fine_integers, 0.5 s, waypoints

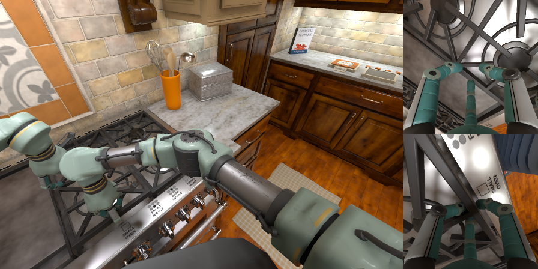R 406 196 32, -12 -2 -99, -86 50 10, 9, tips 0 -12 145, 16 9 145, -7 1 146. L 545 348 108, 21 17 -96, 9 -98 -15, 36, tips 0 26 147, 23 -13 147, -23 -13 147. Base. Head -14 41. Camera 108 -18 593, 73 -19 -66, -25 -97 0
40569,19555,3163,15112,-26189,-645,924,0,-1244,14518,1592,944,14520,-687,77,14554,54506,34806,10774,-29611,-1056,-3192,3635,0,2600,14678,2290,-1323,14674,-2272,-1281,14676,0,0,0,-2495,7211

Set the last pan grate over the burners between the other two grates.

40671,19813,996,15143,-26272,-680,1592,0,826,13245,-1336,-739,12518,2171,-1276,12118,39326,36508,12771,-29166,-9351,-1449,3621,0,2655,14675,2361,-1326,14714,-2318,-1347,14665,0,4,-6,-2497,7211
